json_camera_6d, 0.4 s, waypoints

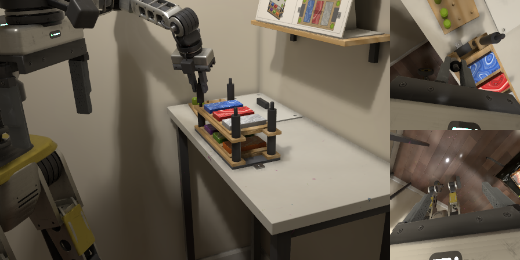R -177 -13 520, 5 93 37, -37 36 -86, 110. L 14 -123 1200, 21 75 63, 89 12 -43, 21. Base. Camera 465, -5 -93 -37
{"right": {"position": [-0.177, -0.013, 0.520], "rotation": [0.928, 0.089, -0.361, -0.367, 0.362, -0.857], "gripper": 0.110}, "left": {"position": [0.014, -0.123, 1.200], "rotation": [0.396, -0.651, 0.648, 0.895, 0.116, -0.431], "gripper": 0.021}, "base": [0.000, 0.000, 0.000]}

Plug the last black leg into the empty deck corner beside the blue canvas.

{"right": {"position": [-0.177, -0.013, 0.521], "rotation": [0.928, 0.089, -0.361, -0.368, 0.362, -0.857], "gripper": 0.110}, "left": {"position": [0.016, -0.114, 1.204], "rotation": [0.396, -0.650, 0.648, 0.895, 0.116, -0.431], "gripper": 0.013}, "base": [0.000, 0.000, 0.000]}
